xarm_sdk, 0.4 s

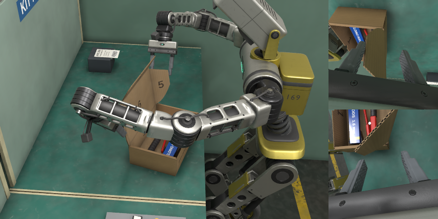R 412 -94 202, 1 52 -85, 99 -9 -5, 62. L 523 281 203, -28 -44 -85, 89 -46 -5, 62. Base. Camera 285 1234 1028, 6 -79 -60, -99 -10 3
right.set_servo_cartesian([412.1, -93.7, 201.7, -176.9, -31.5, 83.2])
right.set_gripper_position(480)
left.set_servo_cartesian([522.9, 281.1, 202.8, -176.9, 31.3, 64.0])
left.set_gripper_position(480)
base.move(0.0, 0.0, 0.0)

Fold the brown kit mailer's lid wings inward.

right.set_servo_cartesian([412.0, -93.9, 201.7, -176.9, -31.5, 83.1])
left.set_servo_cartesian([525.6, 306.0, 202.7, -177.5, 28.4, 70.0])
left.set_gripper_position(478)
